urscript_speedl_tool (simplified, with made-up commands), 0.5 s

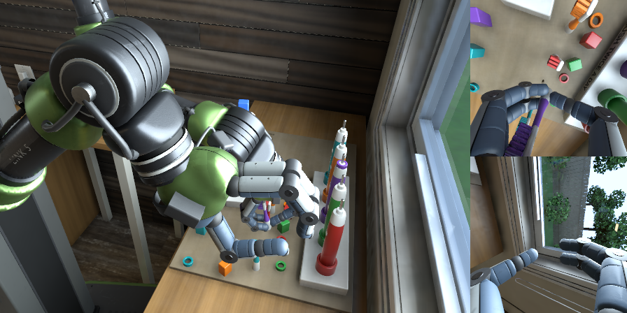R 68 282 242, 88 42 -20, 42 -90 -5, 29, tips 0 -24 129, 12 23 131, -12 23 131. L 75 554 510, -1 100 0, 100 0 8, 1, tips 0 9 128, 12 -9 129, -12 -10 131. Base. Camera 623, 1 60 80, 100 -1 0

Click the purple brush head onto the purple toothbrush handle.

right: speedl(in_tool([0.000, 0.000, 0.000, 0.00, 0.00, 0.00]), a=5)
right: rq_move(195)
right: set_thumb([0.000, 0.000, 0.000])
right: set_index([0.000, 0.000, 0.000])
right: set_middle([0.000, 0.000, 0.000])
left: speedl(in_tool([0.045, 0.101, -0.192, 0.08, 0.00, 0.00]), a=5)
left: rq_move(255)
left: set_thumb([0.000, 0.003, 0.003])
left: set_index([0.000, 0.000, 0.000])
left: set_middle([0.000, 0.000, 0.000])
set_base([0.000, 0.000, 0.000])
